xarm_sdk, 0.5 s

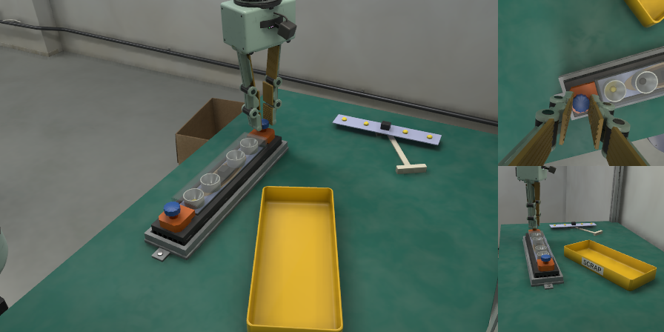R 526 -489 94, 1 0 -100, -91 42 -1, 25. Camera -242 -914 578, 70 42 -57, 49 -87 -4
arm.set_servo_cartesian([526.3, -489.2, 93.7, -179.6, 0.0, -114.9])
arm.set_gripper_position(123)

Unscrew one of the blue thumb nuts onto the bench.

arm.set_servo_cartesian([526.2, -489.4, 93.8, -179.8, 0.0, -68.1])
arm.set_gripper_position(96)
